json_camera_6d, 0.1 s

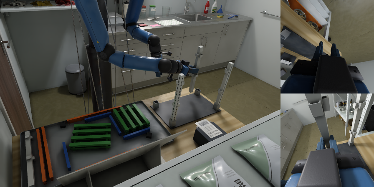R 317 -139 1132, 85 2 52, 41 58 -70, 19. L 128 -131 1306, 19 89 42, 40 -46 79, 29. Base. Camera 730, 5 -83 -56
{"right": {"position": [0.317, -0.139, 1.132], "rotation": [0.318, -0.813, -0.487, 0.415, 0.581, -0.700], "gripper": 0.019}, "left": {"position": [0.128, -0.131, 1.306], "rotation": [-0.895, -0.019, 0.446, 0.403, -0.463, 0.790], "gripper": 0.029}, "base": [0.000, 0.000, 0.000]}

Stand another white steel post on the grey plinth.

{"right": {"position": [0.362, -0.156, 1.168], "rotation": [0.343, -0.836, -0.428, 0.446, 0.546, -0.709], "gripper": 0.000}, "left": {"position": [0.128, -0.131, 1.306], "rotation": [-0.895, -0.019, 0.446, 0.403, -0.462, 0.790], "gripper": 0.029}, "base": [0.000, 0.000, 0.000]}
